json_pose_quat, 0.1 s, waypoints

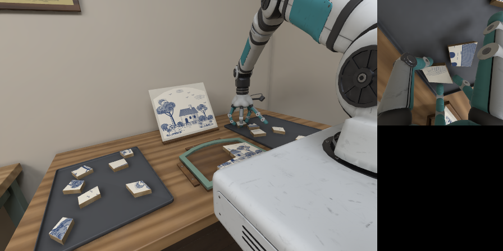R 661 -287 25, 0 0 -100, -15 99 0, 60, tips 0 -38 146, 113 -37 129, 22 31 146, -23 30 147, -113 -37 129. Base. Camera -8 317 341, 86 -38 -34, -43 -90 -9
{"arm": {"position": [0.661, -0.287, 0.025], "rotation": [0.001, 0.077, -0.997, 0.001], "gripper": 0.060, "thumb": [0.000, -0.038, 0.146], "index": [0.113, -0.037, 0.129], "middle": [0.022, 0.031, 0.146], "ring": [-0.023, 0.030, 0.147], "little": [-0.113, -0.037, 0.129]}, "base": [0.000, 0.000, 0.000]}

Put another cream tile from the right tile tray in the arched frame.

{"arm": {"position": [0.661, -0.288, 0.022], "rotation": [0.002, 0.075, -0.997, -0.001], "gripper": 0.048, "thumb": [0.000, -0.032, 0.146], "index": [0.113, -0.036, 0.129], "middle": [0.018, 0.025, 0.146], "ring": [-0.019, 0.025, 0.147], "little": [-0.112, -0.037, 0.129]}}
